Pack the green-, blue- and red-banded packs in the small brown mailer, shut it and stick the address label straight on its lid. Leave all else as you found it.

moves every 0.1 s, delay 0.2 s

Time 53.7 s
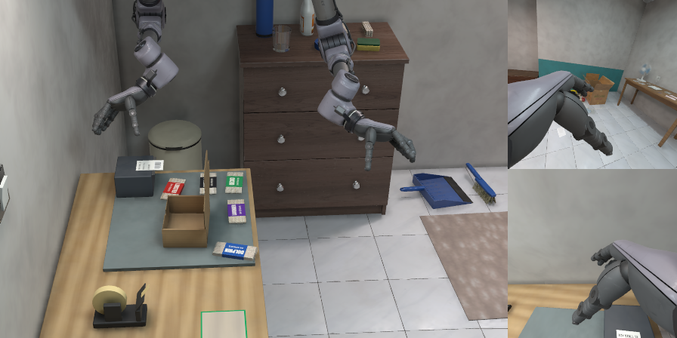C532 R405754697491569428401499511096t515488623i526605624m505606625r484606622l460602603e418711809 L590753657520560422404526495096t515512623i526395624m505394625r484394622l460398603e563723775

hold
R500500499499498503500t500503501i500497501m500496500r500496500l501497501 L495499501499503496500
R501499499498495507500t500507501i499493501m500493500r501493500l501495503 L486497503497507490500
R501498499497493510500t500510501i499490501m500490500r501490500l502493504 L480496505496510487500
R501498499496492510500t500511500i499489500m500489500r501490500l501494503 L478495506496511486500
R501498498496492510500t500511500i499490500m500489500r501489500l501494503 L478493506496511486500
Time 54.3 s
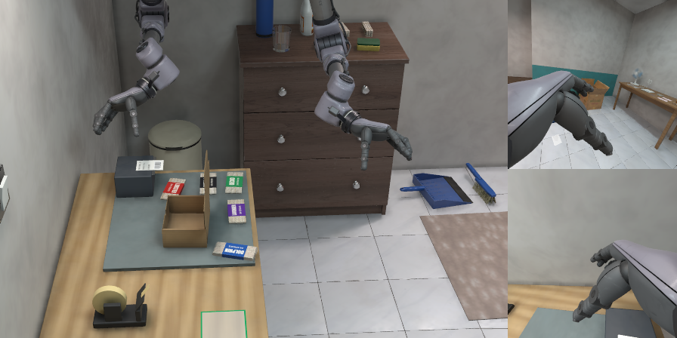C532 R405753696490567426401492506093t515493624i525600626m505601625r484601622l461598605e420711810 L586752658520556420407536501096t515512623i526395624m505394625r484394622l460398603e560723778

R501498497497492511500t500504501i500499500m500499500r500494500l501496502 L477492506496512486500
R501498498497492511500t500516500i499492500m500495500r500495500l501495502 L477491506496512486500
R501498498497492510500t500503500i500498500m500498500r500499500l500498501 L477490506497512486500
R501497498497492510500i500497500m500495500r500498500l501498501 L477491506499513487500
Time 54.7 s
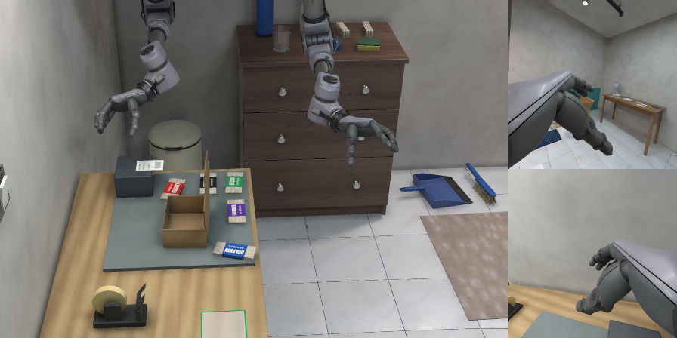C532 R406752695489561421404474493072t515505625i524591626m505592625r485590622l463590609e426708814 L575748661516546413420557516096t515512623i526395624m505394625r484394622l460398603e548724787

R501497497497493510500t500505500i500496500m500495500 L478491504499513488500
R502498497497493510500t500497500i500500499m500498500 L480491503500514488500
R501497497497492510500t500498500 L480492503501514489500
R502497497497492510500i500502500 L482492502502514489500
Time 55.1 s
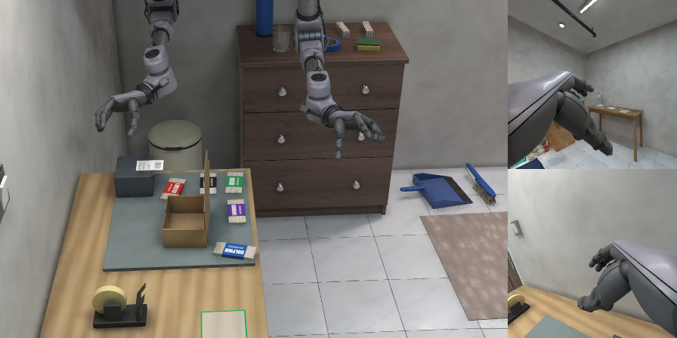C532 R406751694489556418409461485060t515511625i524585626m505586625r486588622l463588609e427707815 L566744662508544410435570528096t515512623i526395624m505394625r484394622l460398603e544723792

R502497497497492511500m500501500 L482493501502515489500
R502497497497492511500 L482492501502516489500
R502497497498492510500 L482492501502515490500
R502496497498491510500 L482491501502515490500e508498503
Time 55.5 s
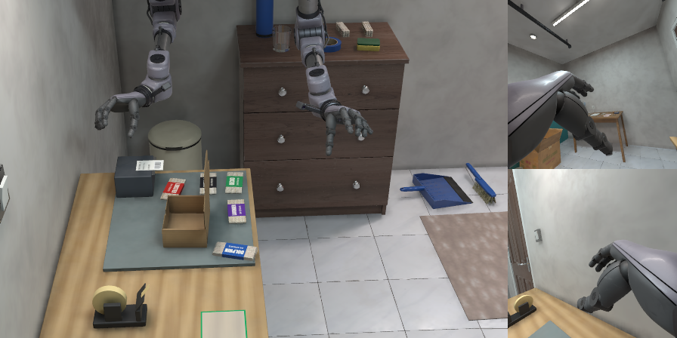C532 R407749692492550414421445475065t515507625i524587626m505587625r486588622l463588609e430707815 L556741663495547412458579545096t515512623i526395624m505394625r484394622l460398603e546722797

R503496497499492510500 L483492500502515490500e512498502
R503496497499492510500 L482491501501516490500e519497500
R504496497498492510500 L482489501501516491500e518498499
R504495497498492511500 L480489502500516491500e514498498
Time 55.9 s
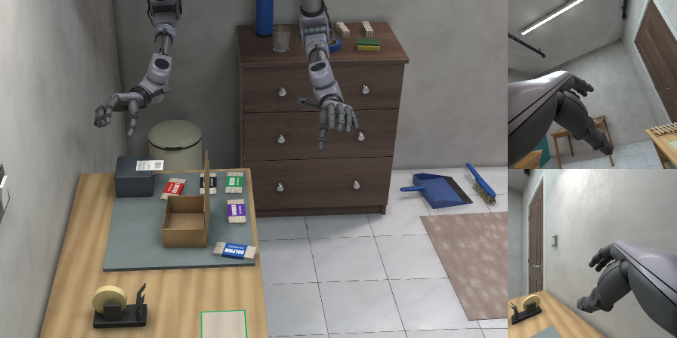C532 R409748691496548412434433467065t515507625i524587626m505587625r486588622l463588609e430707815 L548738664483551416482583554096t515512623i526395624m505394625r484394622l460398603e551721798

R505495496499492511500 L479489501500516490500e512499496
R506495496499492511500 L478489502500516489500
R506494496498492511500 L477489503500515490500
R506494497498493511500 L476489503500515490500
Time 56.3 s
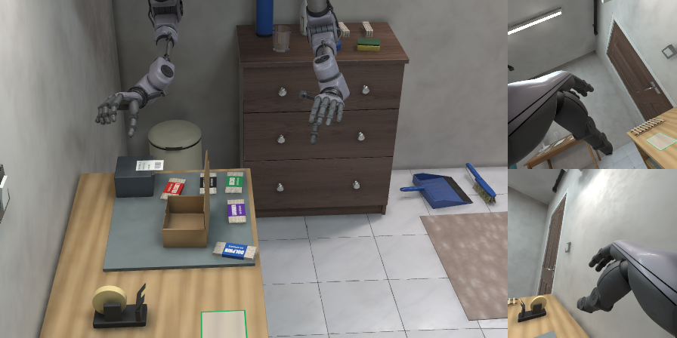C532 R411745690499545411450423461065t515507625i524587626m505587625r486588622l463588609e430708814 L538733665471555422509583555096t515512623i526395624m505394625r484394622l460398603e555720796

R508495497498493511500 L476488502500514488500
R506496497498495508500 L483491502500510491500
L492497501
R501500500
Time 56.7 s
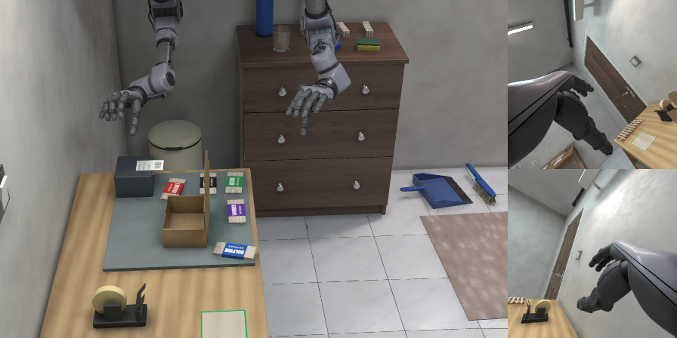C532 R414743688501543410466415459065t515507625i524587626m505587625r486588622l463588609e430709813 L529729666466561428532579552096t515512623i526395624m505394625r484394622l460398603e552722793

L500500500
L500500500500500500500
B500502499
B501507496
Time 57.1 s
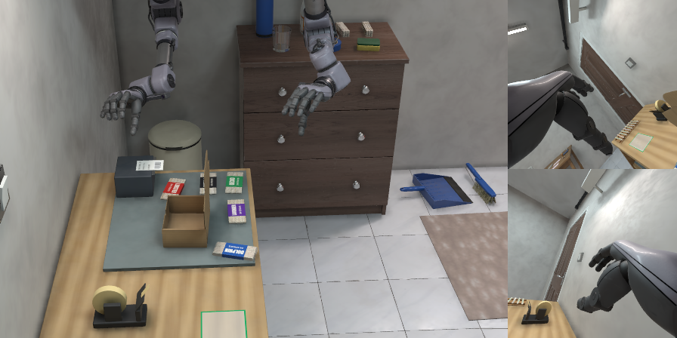C532 R414743688501543410467415459065t515507625i524587626m505587625r486588622l463588609e430709813 L528729666466561428533579552096t515512623i526395624m505394625r484394622l460398603e552722793

B503514493
B504522489
B505530485
B506536482
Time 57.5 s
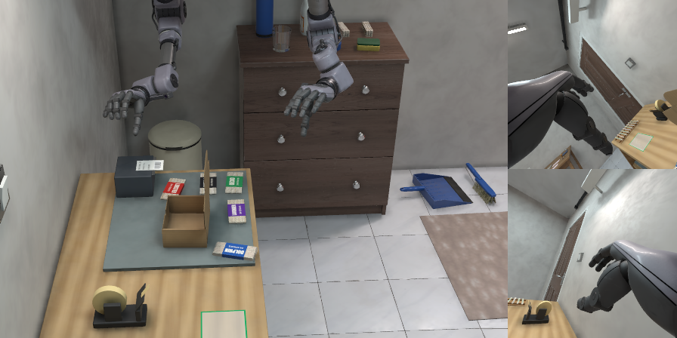C532 R418743689500543410466415460065t515507625i524587626m505587625r486588622l463588609e437709813 L532729665464561429534579551096t515512623i526395624m505394625r484394622l460398603e558722791

B508542479
B509547477
B510553474
B510557471
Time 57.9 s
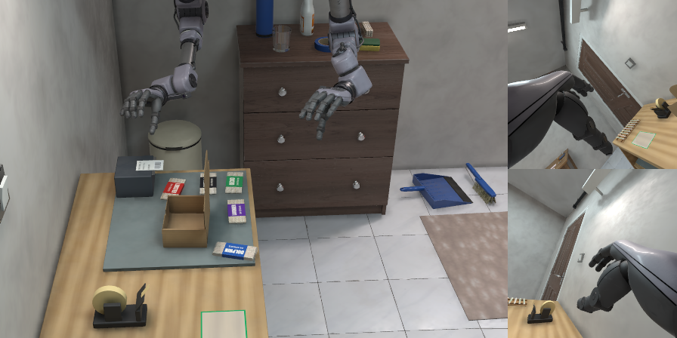C532 R431743691494543410464415462065t515507625i524587626m505587625r486588622l463588609e457709814 L543729659460561431537579549096t515512623i526395624m505394625r484394622l460398603e577722784

B511561469
B512564467
B513568466
B513568466
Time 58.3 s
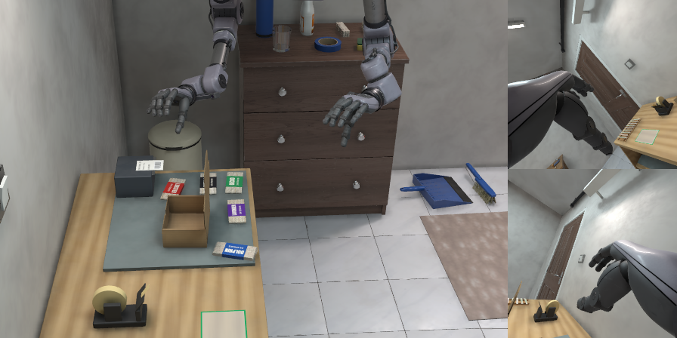C532 R450743692486543411460415466065t515507625i524587626m505587625r486588622l463588609e488709812 L559729651454561435541579545096t515512623i526395624m505394625r484394622l460398603e604722771

B514570465
B514569465
B514571464
B513569465
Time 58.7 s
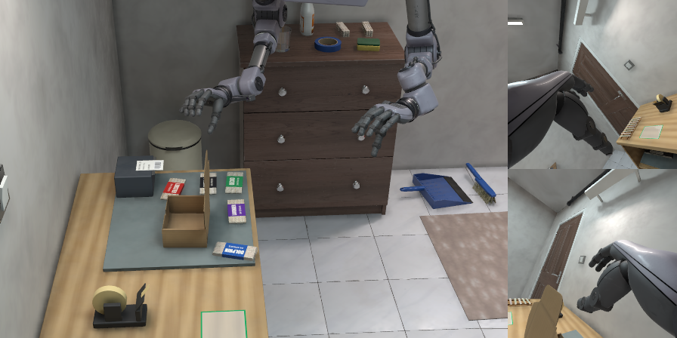C532 R472743692476543413457415470065t515507625i524587626m505587625r486588622l463588609e523709807 L576729639447561441546579540096t515512623i526395624m505394625r484394622l460398603e634722754

B513568466
B512564468
B511561469
B511557471
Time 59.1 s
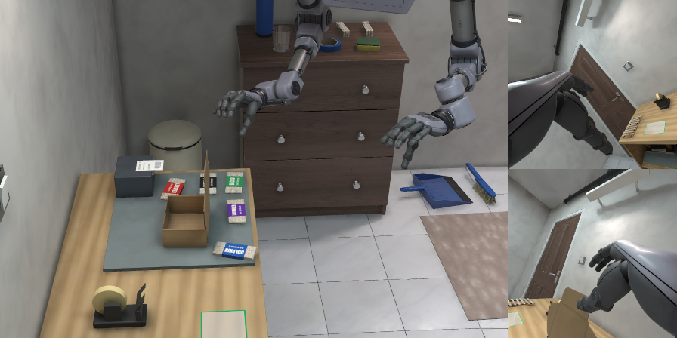C532 R494743689467543416454415475065t515507625i524587626m505587625r486588622l463588609e556709798 L591729625441561446550579535096t515512623i526395624m505394625r484394622l460398603e661722734

B510552474
B508546477
B507541480
B506535483
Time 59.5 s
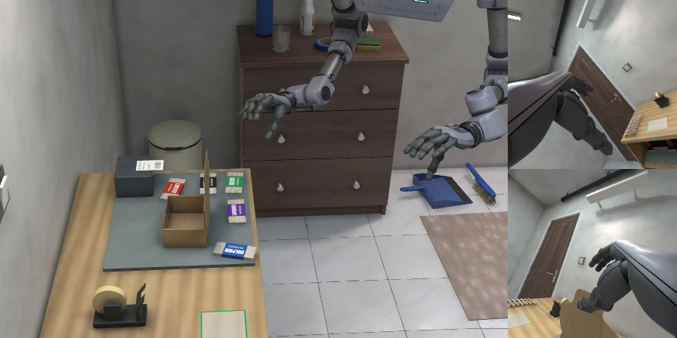C532 R508743685461543418452415478065t515507625i524587626m505587625r486588622l463588609e575709791 L601729615438561451552579532096t515512623i526395624m505394625r484394622l460398603e676722720

B505527486
B504520489
B502514493
B501507497
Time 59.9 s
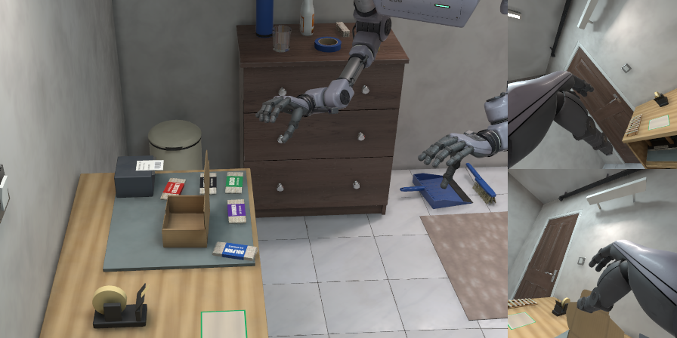C532 R518743682457543420451415481065t515507625i524587626m505587625r486588622l463588609e592709784 L607729607435561454554579529096t515512623i526395624m505394625r484394622l460398603e689722708

hold
hold
hold
hold
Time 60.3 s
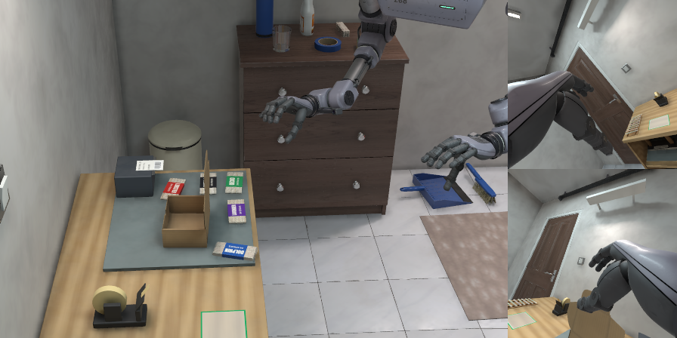C532 R520743682456543421451415481065t515507625i524587626m505587625r486588622l463588609e596709782 L608729606435561455554579529096t515512623i526395624m505394625r484394622l460398603e692722705

R500501500 L500501500
R500507500e500507500 L500507500e500507500
R500515500e500516500 L500515500e500516500
R500522500e500522500 L500522500e500521500
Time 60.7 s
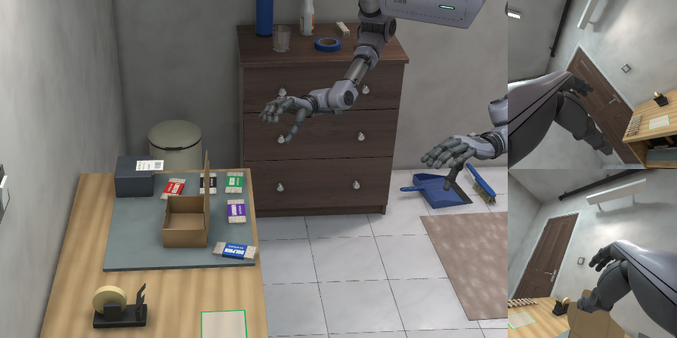C532 R520743682456543421451415481065t515507625i524587626m505587625r486588622l463588609e596709782 L608730606435561455554579529096t515512623i526395624m505394625r484394622l460398603e692722705

R500523500e500522499 L500523500e500521500
R500522500e500521500 L500521500e500520500
R500516500e501519501 L500516500e500520500
R500507500 L500508500e500512500
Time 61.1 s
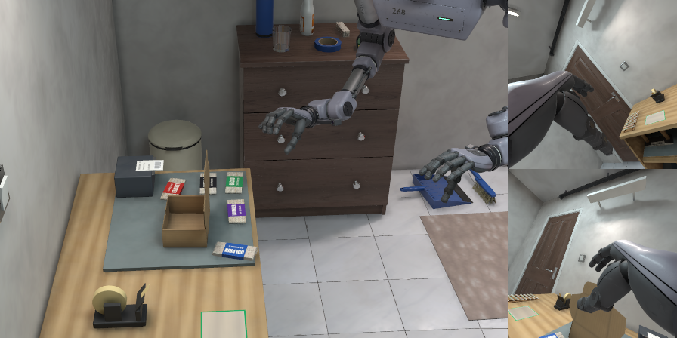C532 R520754682456543421451415481065t515507625i524587626m505587625r486588622l463588609e596719782 L608740606435561455554579529096t515512623i526395624m505394625r484394622l460398603e692732705

hold
hold
hold
hold
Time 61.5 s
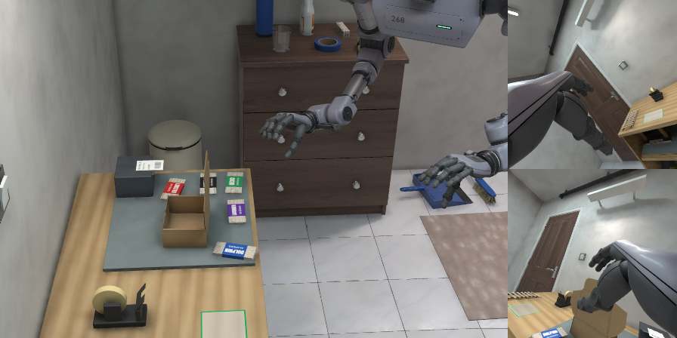C532 R520756682456543421451415481065t515507625i524587626m505587625r486588622l463588609e596722782 L608742606435561455554579529096t515512623i526395624m505394625r484394622l460398603e692735705

R498507490505496504500 L500500500
R497513480511492508500
R494515476514490509500
R492515477515490507500
R490516478515492506500
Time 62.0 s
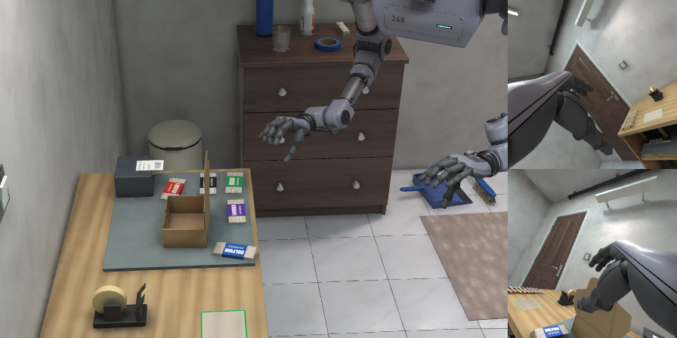C532 R519759677458546422457414472065t515507625i524587626m505587625r486588622l463588609e593724780 L608742606435561455554579529096t515512623i526395624m505394625r484394622l460398603e692735705

R488515477516493505500
R487515477517493505500
R486514478517494505500
R485514478518495505500
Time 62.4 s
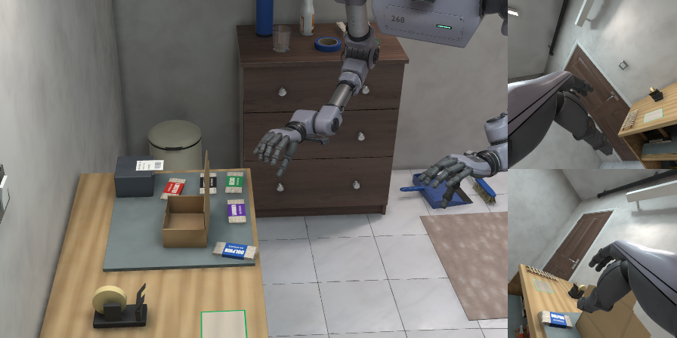C532 R515767666463561430472421445065t515507625i524587626m505587625r486588622l463588609e580731775 L608742606435561455554579529096t515512623i526395624m505394625r484394622l460398603e692735705

R486514478518495505500
R486513478517496505500
R486513477517496505500
R486514477518496506500
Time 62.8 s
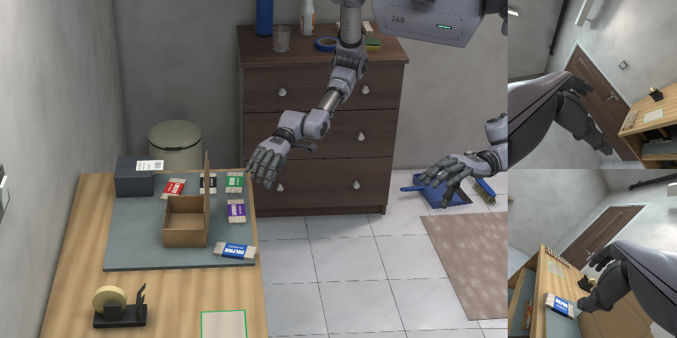C532 R508774657463575445484437424065t515507625i524587626m505587625r486588622l463588609e573736765 L608742606435561455554579529096t515512623i526395624m505394625r484394622l460398603e691735705

R486514477518497506500
R486515477517498507500
R486515477517499507500
R486515478517501507500
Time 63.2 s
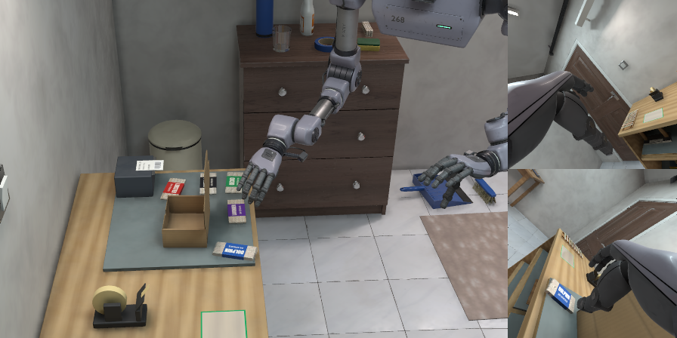C532 R502781648458583465493458410065t515507625i524587626m505587625r486588622l463588609e568739750 L608742606435561455554579529096t515512623i526395624m505394625r484394622l460398603e691735705

R485515478517502508500
R487515480516502509500
R489514482514503510500
R495507489508502506500
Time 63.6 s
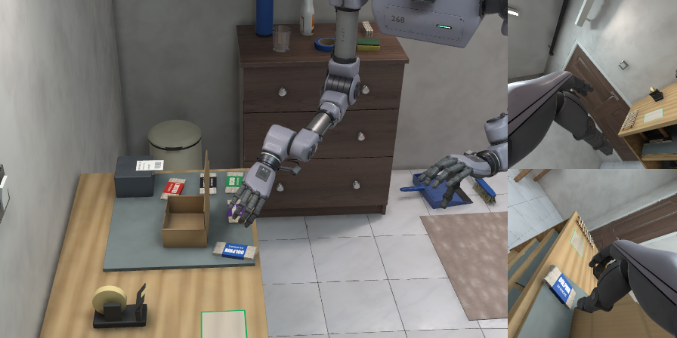C532 R495788639448584487495482402065t515507625i524587626m505587625r486588622l463588609e565740732 L608742606435561455554579529096t515512623i526395624m505394625r484394622l460398603e691735705

R499502497
hold
hold
R496515500
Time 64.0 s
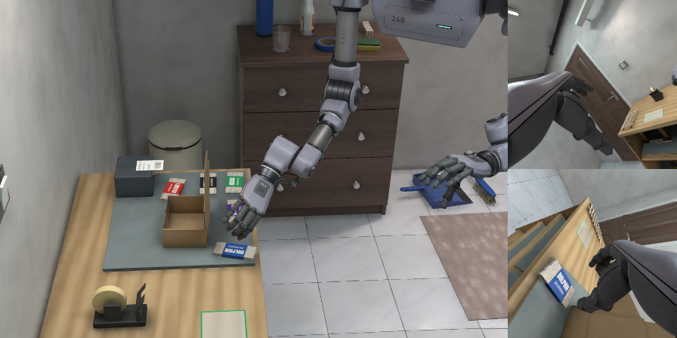C532 R493790635441581497494491401065t515507625i524587626m505587625r486588622l463588609e565740727 L608742606435561455554579529096t515512623i526395624m505394625r484394622l460398603e692735705

R492531500
R492534500
R495528499
R498525500500499500500
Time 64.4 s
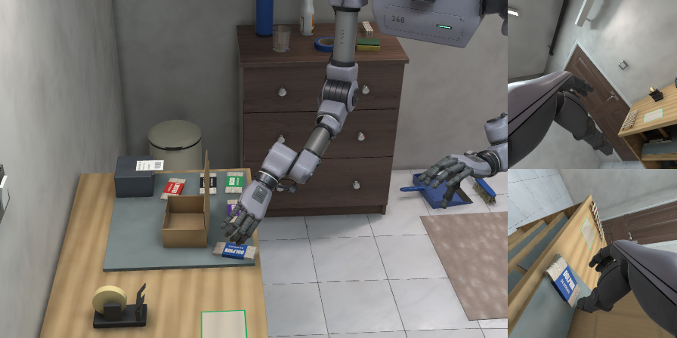C532 R491799636441581497494492401065t515507625i524587626m505587625r486588622l463588609e561739725 L608742606435561455554579529096t515512623i526395624m505394625r484394622l460398603e692735705

R500521501
R500512501
hold
R500501500
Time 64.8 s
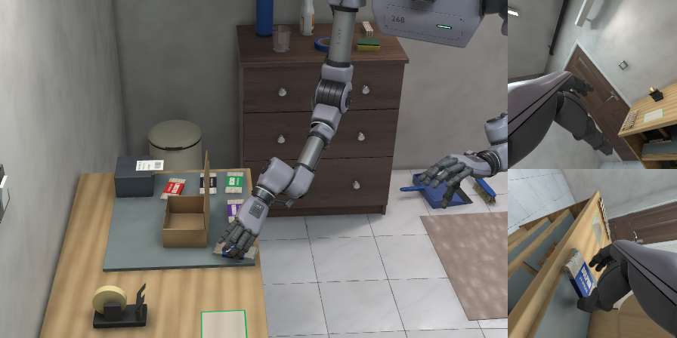C532 R490809636441581496495492400065t515507625i524587626m505587625r486588622l463588609e558739723 L608742606435561455554579529096t515512623i526395624m505394625r484394622l460398603e692735705

R500501500
hold
Ri500499500m500498500r500498500l500499500
Rt501505500i500495500m500495500r500495500l501496500
Rt501508500i499492500m500491500r501492500l502493500
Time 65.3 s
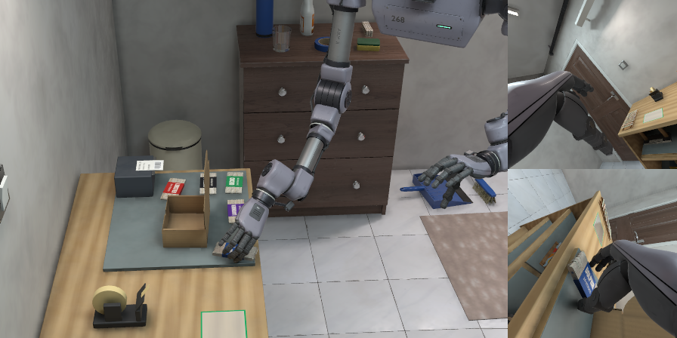C532 R490809635441581496495492400066t514505624i524587626m505587625r486587622l463587610e558738722 L608742606435561455554579529096t515512623i526395624m505394625r484394622l460398603e692735705

Rt501511500i499490500m500490500r501490500l502491500
Rt501512500i499489500m500489500r501489500l502490500
Rt501511500i499488500m500489500r501489500l502490500
Rt501502500i500499500m500495500r500495500l501496500
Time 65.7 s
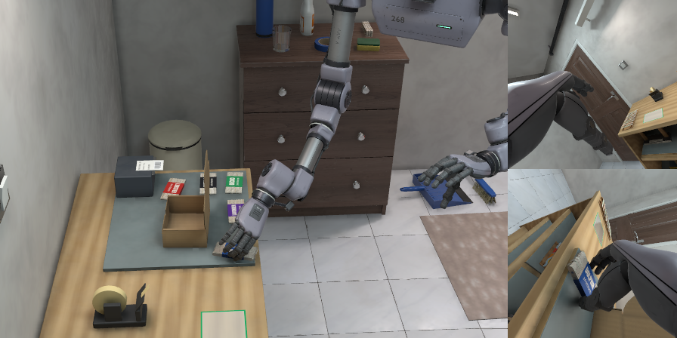C532 R490809635441581496495491400049t514513624i523578626m505576625r487577622l466577610e558738722 L608742606435561455554579529096t515512623i526395624m505394625r484394622l460398603e692735705

Rt501500500i500497499m500500499r500495500l501497500
Rt501507499i500494499m500500499l501497500
Rt502514498i499490498m500497499
Rt502519497i499488498m500495499
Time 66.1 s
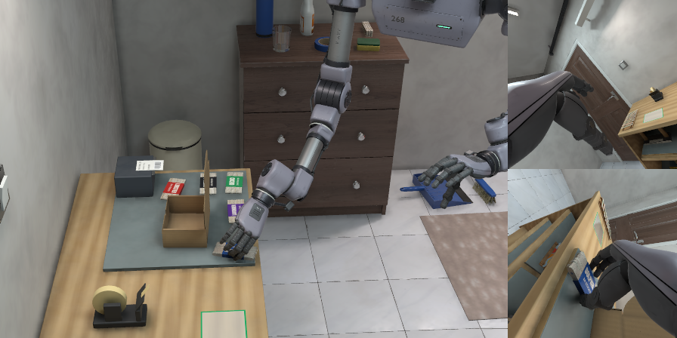C532 R490809635441581496495491401045t514514625i523577626m505572625r487569622l467571610e558738722 L608742606435561455554579529096t515512623i526395624m505394625r484394622l460398603e692735705

hold
Rt502519497i499486498m500493498r500498500l500498500
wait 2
R499485501
R500471501501500500500
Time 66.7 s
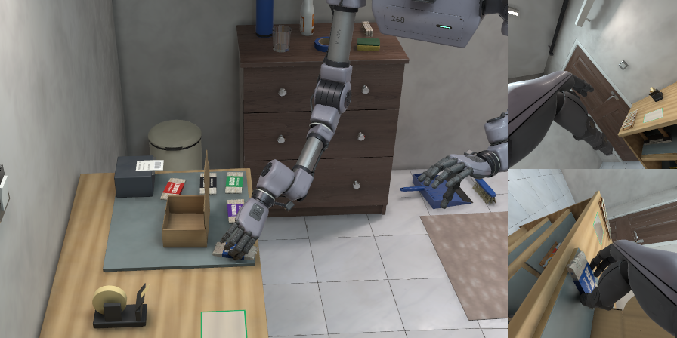C532 R490809635441581496495491401043t514516624i523577626m505572625r487567622l468568610e558739723 L608742606435561455554579529096t515512623i526395624m505394625r484394622l460398603e692735705

R502465499503498500500
R502463498505496500500
R502459498507493499500
R504456499508491497500
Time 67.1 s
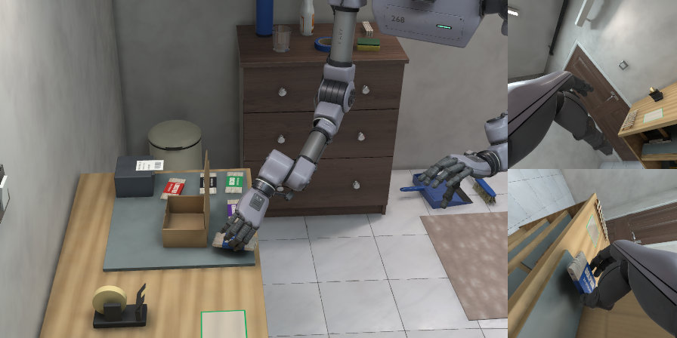C532 R490797636441581497497494400043t513516624i523576626m505572625r488566622l468567610e562739725 L609742606435561455554579529096t515512623i526395624m505394625r484394622l460398603e692735705

R505452499508489496500
R504452500508488496500
R503451501508488496500
R503449501508488496500
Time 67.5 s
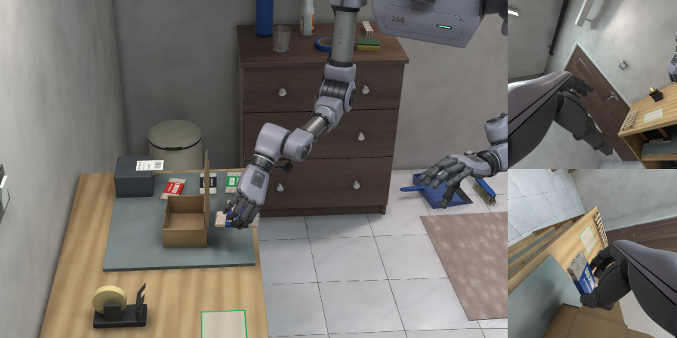C532 R492778635445584498512505401043t513516624i523576626m505572625r488566622l468567610e560739724 L608742606435561455554579529096t515512623i526395624m505394625r484394622l460398603e692735705

R504449501509487495500
R504448501509487495500
R504448501508488495500
R504451501508488496500
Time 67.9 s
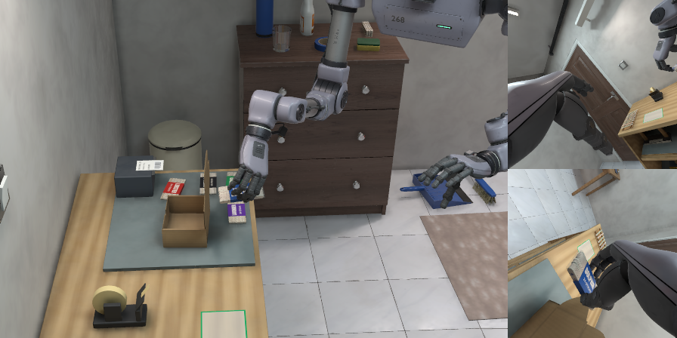C532 R495756636451587498532515406043t513516624i523576626m505572625r488566622l468567610e551737718 L608742606435561455554579529096t515512623i526395624m505394625r484394622l460398603e692735705

R502470501505493497500
R499488500502498499500
hold
hold
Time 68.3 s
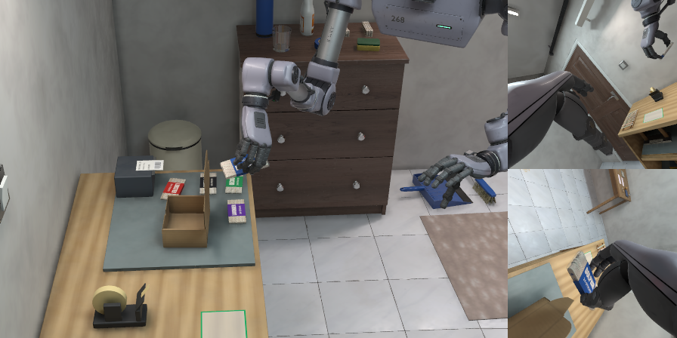C532 R497740636455589498546521413043t513516624i523576626m505572625r488566622l468567610e544733711 L608742606435561455554579529096t515512623i526395624m505394625r484394622l460398603e692735705

R499500500t504519497m500493498
hold
hold
hold
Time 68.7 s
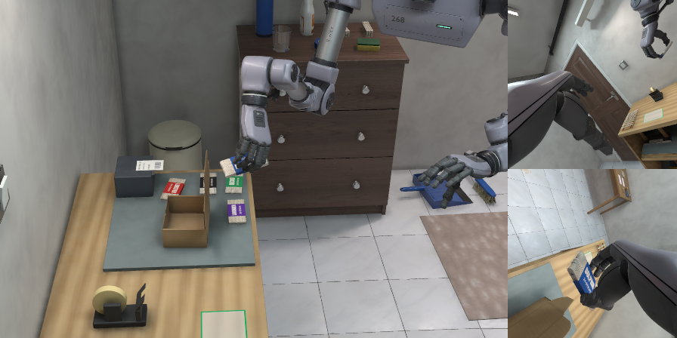C532 R496740636455589499545522413043t514516624i523576626m505572625r488566622l468567610e544733710 L608742606435561455554579529096t515512623i526395624m505394625r484394622l460398603e692735705

hold
B500497500
B499490500
B499479500
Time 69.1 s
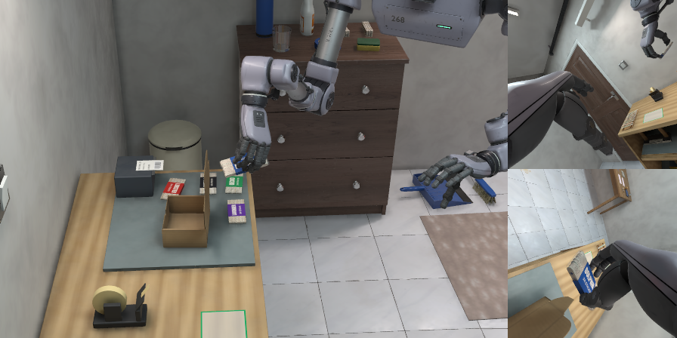C532 R496740636455589499545521413043t515516624i523576626m505572625r488566622l468567610e544733711 L608742606435561455554579529096t515512623i526395624m505394625r484394622l460398603e691735705

R498500501 B498468500
B497458499
B496449499
B496443499
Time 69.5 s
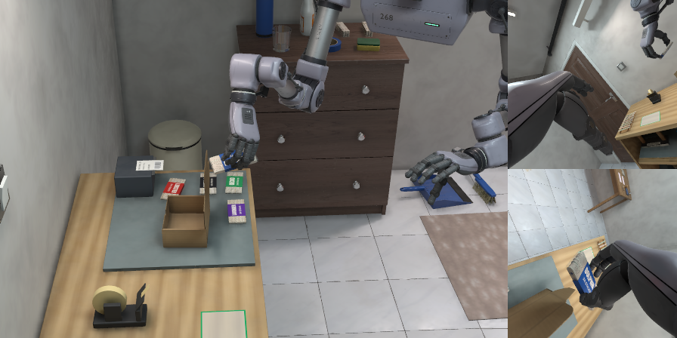C532 R485740642455589499545521413043t515516624i523576626m505572625r488566622l468567610e532733717 L597742612435561455554579529096t515512623i526395624m505394625r484394622l460398603e680735711

Rt501519497m500493498 B496438499
B496435499
B496434500
Rt502516497i499489498 B496436500
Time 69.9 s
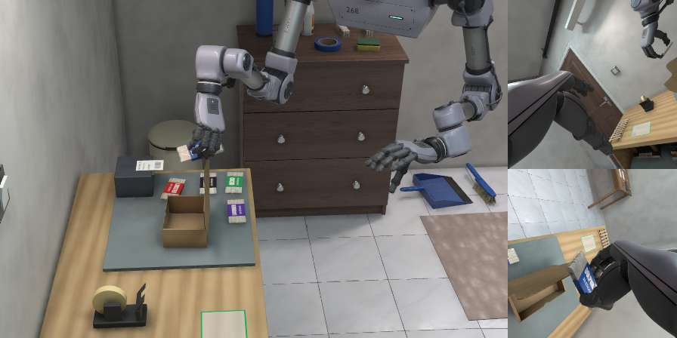C532 R464740654455589499545521413043t514516624i523576626m505572625r488566622l468567610e516733727 L577742624435561455554579528096t515512623i526395624m505394625r484394622l460398603e663735720

Rt503513498i499491499m500494498 B496438499
B497442499
Rt503515498i499490499 B497450499
Rt502517497i499489498m500494498 B497458500
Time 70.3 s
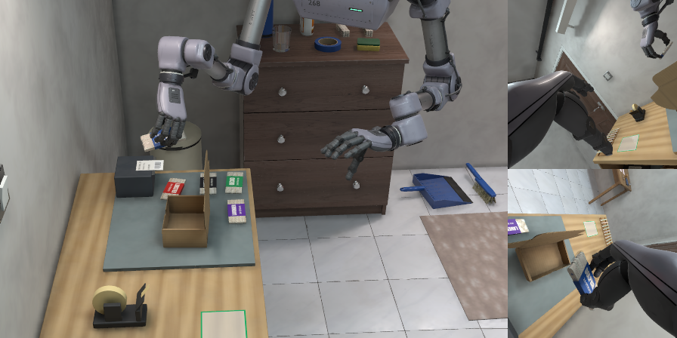C532 R437740670455589499544522413044t514515624i523576626m505572625r488566622l468567610e485733744 L549742639434561455554579529096t515512623i526395624m505394625r484394622l460398603e633735737

Rt502519497i499488498m500493498 B498467500
Rt502517497i499489498m500494498 B499477500
Rt502519497i499488498m500493498 B500489500
Rt502514498i499491498m500494498
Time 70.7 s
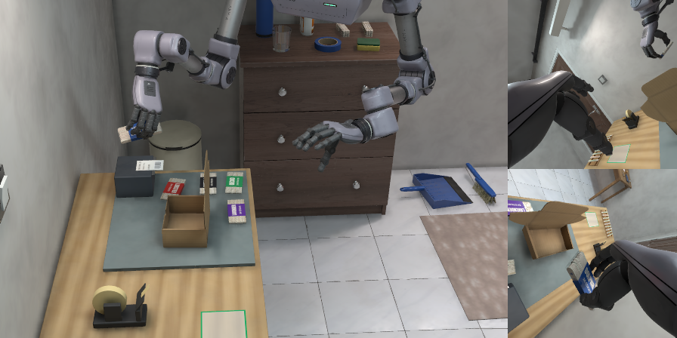C532 R423740678455589499544522413043t514515624i523576626m505572625r488566622l468567610e472733752 L536742647434561455554579528096t515512623i526395624m505394625r484394622l460398603e620735745

Rt502515498i499490498
Rt502514498i499491498
Rt502516498i499490499
Rt502518497i499489498m500493498
